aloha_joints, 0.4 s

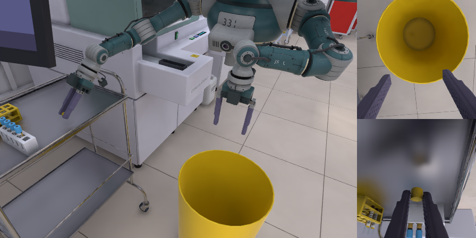R joints 50 39 -40 48 42 -46 17, 545 -409 789, 63 -17 -76, 26 97 0, 19. L joints 72 30 -78 98 75 -95 66, 342 103 822, 0 0 -100, 0 100 0, 80. Torso joints 484. Camera 937 233 1250, -72 -38 -58, -49 87 5
[1.250, 0.517, -1.365, 1.717, 1.302, -1.651, 1.160, 1.00, 0.878, 0.683, -0.691, 0.840, 0.737, -0.798, 0.296, 0.23, 0.484]

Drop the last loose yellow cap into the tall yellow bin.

[1.250, 0.517, -1.366, 1.717, 1.302, -1.651, 1.161, 1.00, 0.875, 0.755, -0.672, 1.010, 0.733, -0.919, 0.356, 0.00, 0.484]
